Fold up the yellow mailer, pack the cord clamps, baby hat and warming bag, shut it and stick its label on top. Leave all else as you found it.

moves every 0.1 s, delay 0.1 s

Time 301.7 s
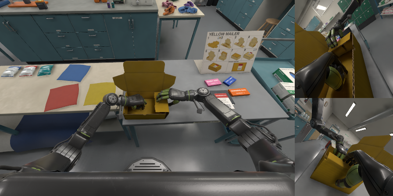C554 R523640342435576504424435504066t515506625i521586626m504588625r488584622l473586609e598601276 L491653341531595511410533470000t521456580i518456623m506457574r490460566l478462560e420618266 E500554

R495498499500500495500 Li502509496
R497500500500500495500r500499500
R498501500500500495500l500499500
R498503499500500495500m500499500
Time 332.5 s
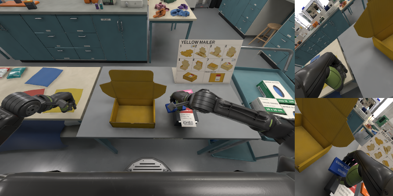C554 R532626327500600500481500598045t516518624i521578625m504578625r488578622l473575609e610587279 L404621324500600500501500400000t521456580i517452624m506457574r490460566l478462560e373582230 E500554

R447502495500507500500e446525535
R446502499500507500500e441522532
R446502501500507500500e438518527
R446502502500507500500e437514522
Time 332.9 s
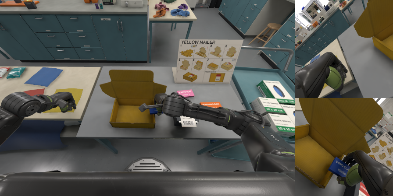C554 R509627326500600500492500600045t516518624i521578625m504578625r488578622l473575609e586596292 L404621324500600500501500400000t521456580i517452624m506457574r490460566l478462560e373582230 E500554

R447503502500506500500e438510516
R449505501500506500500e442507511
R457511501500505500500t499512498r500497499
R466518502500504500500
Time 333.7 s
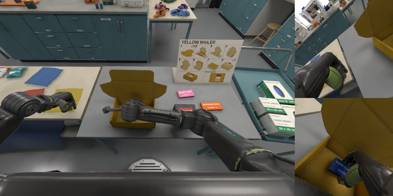C554 R480644328501600500503500600045t515518624i521578625m504578625r488578621l473575609e555604294 L405621324500600500501500400000t521456580i517452624m506457574r490460566l478462560e374582230 E500554

R497525500
R500516500
R501508499
hold
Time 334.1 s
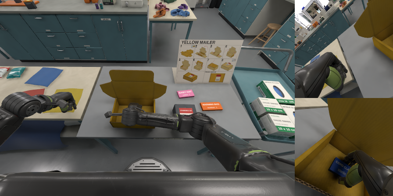C554 R480652329500600500503500600045t515518624i521578625m504578625r488578621l473575609e555606292 L405621324500600500501500400000t521456580i517452624m506457574r490460566l478462560e374582230 E500554

hold
hold
hold
R502499499
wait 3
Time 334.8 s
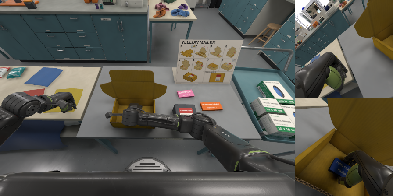C554 R480652329500600500503500600045t515518624i521577625m504578625r488578621l473575609e555606292 L405621324500600500501500400000t521456580i517452624m506457574r490460566l478462560e374582230 E500554

R501500500
R501501500
hold
Rt500509499i499495500r500499500
Rt500503500i500498500m500499500
Rt500499500i500501500m500501500r500501500l500501500
Rt500497500i500503500m500503500r500503500l500503500
Rm500503500
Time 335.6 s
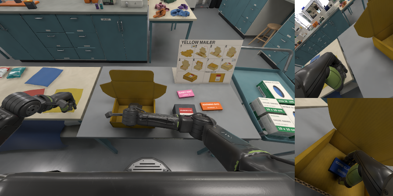C554 R480652329500600500503500600047t515516624i521579626m504578625r488578621l473576609e555606292 L404621324500600500501500400000t521456580i517452624m506457574r490460566l478462560e374582230 E500554

Rl500502500
Rt500493500i500506500m500506500r500505500l500507500
Rt500491500i500507500m500508500r500505500l500508500
Rt500490500i500507499m500508500r500504500
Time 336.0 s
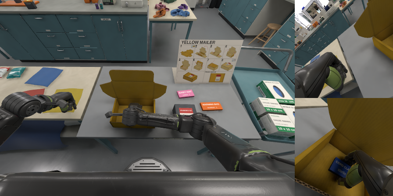C554 R480652329500600500503500600058t515511624i521585626m504584625r488584621l473584609e555606292 L404621324500600500501500400000t521456580i517452624m506457574r490460566l478462560e374582230 E500554

Rt500493500i500502499
R501497498t500495500i500499500l500502500
R501481497
R501463497t500502500m500499500
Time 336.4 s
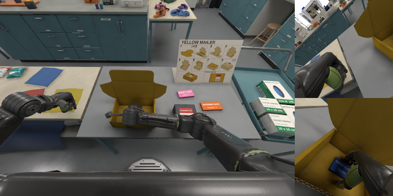C554 R480650328500600500503500600068t515504624i521586625m504589625r488585621l473588609e555605292 L405621324500600500501500400000t521456580i517452624m506457574r490460566l478462560e374582230 E500554

R503455497t500504500m500497500e499487513
R507456496t500502500i500501500m500498500r500502500e501486514
R517464496
R528473496500499500500t500498500i500503500m500502500r500504500l500501500
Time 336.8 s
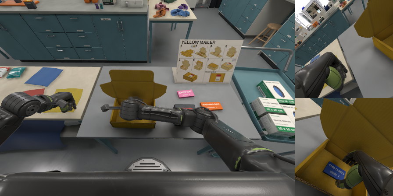C554 R483632327500600500503500600065t515507624i521586625m504587625r488587621l473588609e557600297 L405621324500600500501500400000t521456580i517452624m506457574r490460566l478462560e374582230 E500554

R541482497500498500500
R550489497t500496500i500504500m500504500r500504500l500503499
R555494497499499500500e552494490
R556495496499498500500t500495500i500504500m500505500r500504500l500504499e555490487
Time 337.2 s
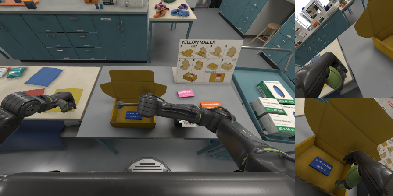C554 R503626326500600500501500600072t515503624i521590625m504591625r487591621l473590608e576599295 L405621324500600500501500400000t521456580i517452624m506457574r490460566l478462560e373582230 E500554

R555494497500498500500i500503500m500503500e555488483
R555495497500498499500t500495500i500505500m500504500r500504500l500504498e554486478
R553495501500498500500r500503500l499504498e552481475
R550496507m500503500r500503500l499504498
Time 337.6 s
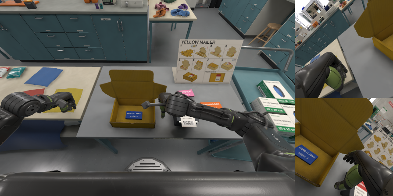C554 R526624326500600500498500600082t515498624i521596625m504595625r487596622l473593608e600592286 L404621324500600500501500400000t521456580i517452624m506457574r490460566l478462560e373582230 E500554

R546497515500498500500t500499500i500501500
R542499523500498500500
R538500532500498500500
R534501539500497500500
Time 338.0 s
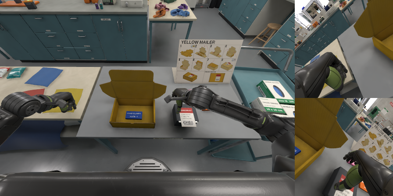C554 R544624335500600500495500600085t515497624i521597625m504597625r487597622l473594607e613584277 L404621324500600500501500400000t521456580i517452624m506457574r490460566l478462560e373582230 E500554

R531501544501497500500
R529502546501497500500
R528504546501497500500e499492508
R526506543501498500500
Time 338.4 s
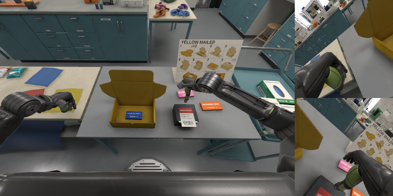C554 R556626355500600500490500599085t515497624i521597625m504597625r487597622l473594607e615579278 L404621324500600500501500400000t521456580i517452624m506457574r490460566l478462560e373582230 E500554

R522512536501498500500
R518518529
R515524524
R511526519
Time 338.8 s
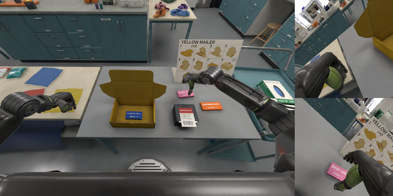C554 R565633369500600500487500599085t515497624i521597625m504597625r487597622l473594607e611581282 L404621324500600500501500400000t521456580i517452624m506457574r490460566l478462560e373582230 E500554

R506517510
R502506502
hold
hold
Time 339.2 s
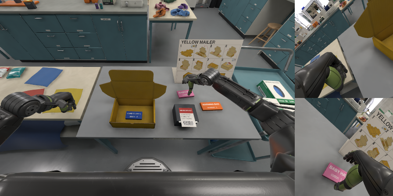C554 R566638371500600500487500599085t515497624i521597625m504597625r487597622l473594607e610582283 L404621323500600500501500400000t521456580i517452624m506457574r490460566l478462560e373582229 E500554

hold
hold
R502514499
R503529499t500502500m500499500r500498500l499502499
R502532499t500506501i500497500m500498500
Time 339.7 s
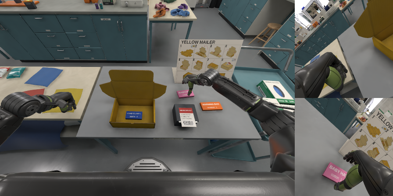C554 R567642371500600500488500599085t515497624i521597625m504597625r487597622l473594607e608585282 L404621324500600500501500400000t521456580i517452624m506457574r490460566l478462560e373582230 E500554

R502524499t500505500i500496500m500495500r500495500l500499501
R502516499t500504500i500495500m500495500r500495500
R501510499t500500499i500499500m500499500
R500504499t500506500i500497500m500498500
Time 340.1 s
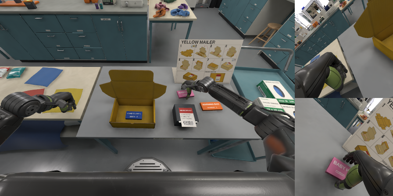C554 R567652371500600500487500599074t515503624i521592625m504592625r487592621l473592608e606588282 L404621324500600500501500400000t521456580i517452624m506457574r490460566l478462560e373582230 E500554

Rt500503500i500499500
R500499499t500500501i500498500
Rt500501500i500496500m500495500r500496500l500496501
Rt500505500i500498500m500499500
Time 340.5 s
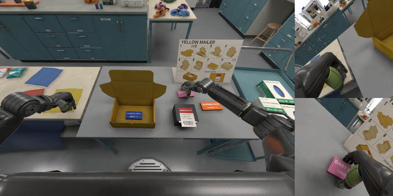C554 R567653371500600500487500599070t515505625i521589625m504589625r488590622l473591608e606588282 L404621324500600500501500400000t521456580i517452624m506457574r490460566l478462560e373582230 E500554

Rt500510499i500497500m500499500
Rt501514499i500495500m500498500
Rt500509500m500496500r500496500l499496500
Rt500509499i500493500m500494500r500493500l499494500
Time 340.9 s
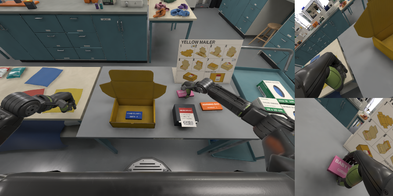C554 R567653371500600500487500599055t515516624i521586625m504587625r488586622l473587609e606588282 L404621324500600500501500400000t521456580i517452624m506457574r490460566l478462560e373582230 E500554

Rt500509499i500492500r500494500
Rt500511499i500492500m500495500r500499500l500496500
Rt500512499r500499500
Rl500498500
Rt500512498i500493499
hold
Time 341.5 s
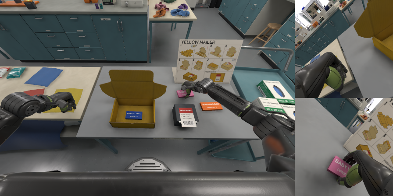C554 R567653371500600500487500599053t516516624i521584625m504584625r487584622l472580609e606588282 L404621324500600500501500400000t521456580i517452624m506457574r490460566l478462560e373582230 E500554

hold
R501484499
R500468498e509485501
R497458495
R494458489
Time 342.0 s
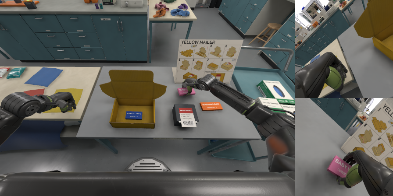C554 R567642370500600500488500599053t516516624i521584625m504584625r487584622l472580609e609584282 L404621324500600500501500400000t521456580i517452624m506457574r490460566l478462560e373582229 E500554

R490458482
R485460474
R479471466500501500500
R475484459499502500500
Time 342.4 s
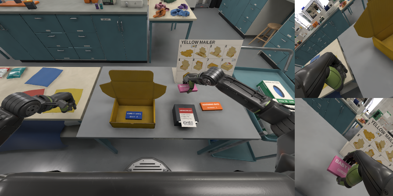C554 R560627361500600501488499599053t516516624i521584625m504584625r487584622l472580609e614579279 L404622324500600500501500400000t521456580i517452624m506457574r490460566l478462560e373582230 E500554

R472494454499503500500
R471498453499503500500e501505495
R470501453499503500500
R470501455499503500500
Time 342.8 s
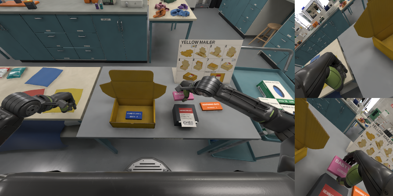C554 R548625341501600501493499600053t516516624i521584625m504584625r487584622l472580609e615582277 L404621324500600500501500400000t521456580i517452624m506457574r490460566l478462560e373582230 E500554

R466501460499503500500
R462500467
R457501476499502500500
R454502484500502500500e459522525
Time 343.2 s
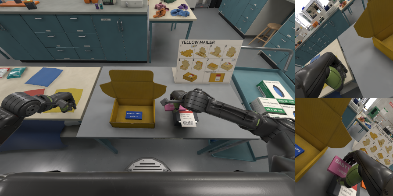C554 R532626327500600500497500600053t516516624i521584625m504584625r487584622l472580609e605591282 L404621324500600500501500400000t521456580i517452624m506457574r490460566l478462560e373582230 E500554

R450502492500502500500e452519528
R447502498e446516527
R445502501500501500500e443514523
R446502502500502500500e443510519
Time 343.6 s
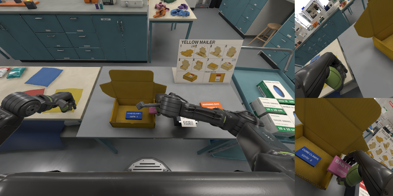C554 R509627326500600500500500600053t516516624i521584625m504584625r487584622l472580609e583598292 L404621324500600500501500400000t521456580i517452624m506457574r490460566l478462560e373582230 E500554

R447503501e444507515
R449504501500501500500e447504511
R456510502501501501500e456503505
R465517502501501501500
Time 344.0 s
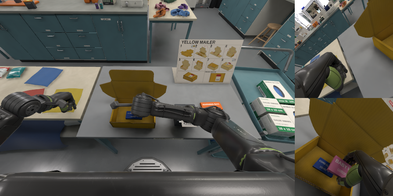C554 R488630327501600500502500600053t516516624i521584625m504584625r487584622l472580609e561600297 L404621324500600500501500400000t521456580i517452624m506457574r490460566l478462560e374582230 E500554

R477527503
R486532503
R493530502
R497523501
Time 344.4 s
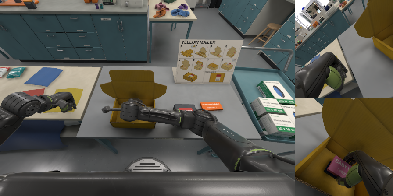C554 R480643329501600500503500600053t516516624i521584625m504584625r487584622l472580609e555604294 L405621324500600500501500400000t521456580i517452624m506457574r490460566l478462560e374582230 E500554

R500516499
R501511499t499512498r501499500
R501505499
hold
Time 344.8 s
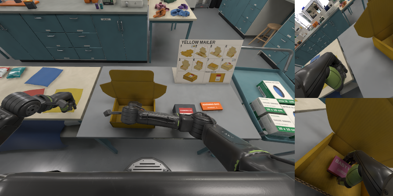C554 R479648329500600500503500600053t515516624i521584625m504584625r488584622l472580609e555605292 L405621324500600500501500400000t521456580i517452624m506457574r490460566l478462560e374582230 E500554

R501499499
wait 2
R501500499500501500500
R501502499e499498502
hold
Rt501509499i500495500r500499500
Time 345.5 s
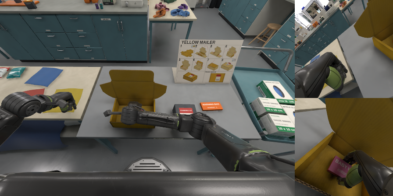C554 R479648329500600501503499600053t514516624i521583625m504584625r488584622l472580609e555605293 L405621324500600500501500400000t521456580i517452624m506457574r490460566l478462560e374582230 E500554

Rt500503500i500498500m500499500
Rt500499500i500501500m500501500r500501500l500501500
Rt500497500i500503500m500503500r500503500l500503500
Rm500503500r500503500l500503500
hold
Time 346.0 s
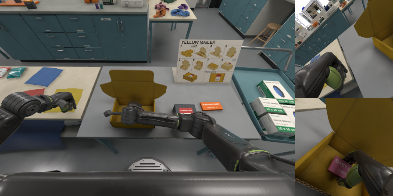C554 R479649329500600500503500600058t514513624i521586625m504586625r488586622l472582609e555605293 L405621324500600500501500400000t521456580i517452624m506457574r490460566l478462560e374582230 E500554

Rt500492500i500505500m500505500r500504500l500506500
Ri500503500m500502500r500502500l500509499
hold
hold
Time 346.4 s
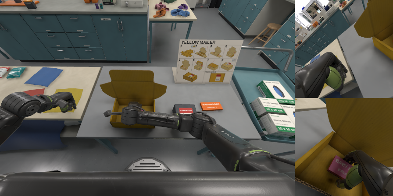C554 R479649329500600500503500600069t514506624i521589625m504590625r488590622l472591608e555605293 L405621324500600500501500400000t521456580i517452624m506457574r490460566l478462560e374582230 E500554

R501495499t501499500
R501479498
R502463497l500499501
R506458496
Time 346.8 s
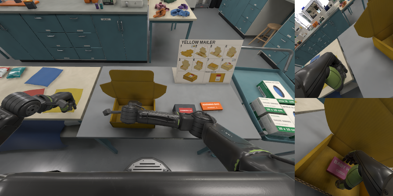C554 R480641328500600500504500600070t515505624i521589625m504589625r488590622l472592608e554603294 L405621324500600500501500400000t521456580i517452624m506457574r490460566l478462560e374582230 E500554

R513462496500499500500t500499500i500501500m500501500r499501500l500501500
R525471497e519491508
R537480497t500498500i500502500m500502500r500502500e531493504
R548487497e543495497
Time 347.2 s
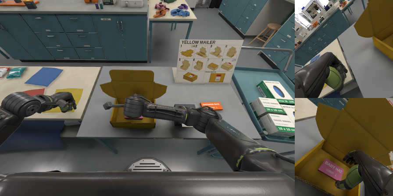C554 R489628327500600501503499600071t515504624i521590625m504590625r487591622l472593608e563600297 L405621324500600500501500400000t521456580i517452624m506457574r490460566l478462560e374582230 E500554

R554492496t500498500i500502500m500502500r500502500l500501500e550496491
R556495496499499500500
R556495497t500498500m500502500r500502500l500502499
R556494497i500501500
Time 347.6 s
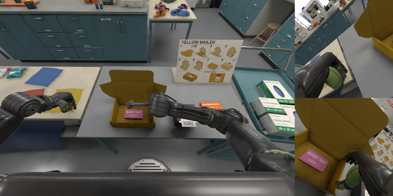C554 R512625326500600500502500600075t515502624i521592625m504592625r487593622l473592608e585598291 L404621324500600500500500400000t521456580i517452624m506457574r490460566l478462560e373582230 E500554

R556495498500499500500t500498500i500502500r500502500l500503499e554483476
R555496500e554478473
R555497503e551474469
R555498506
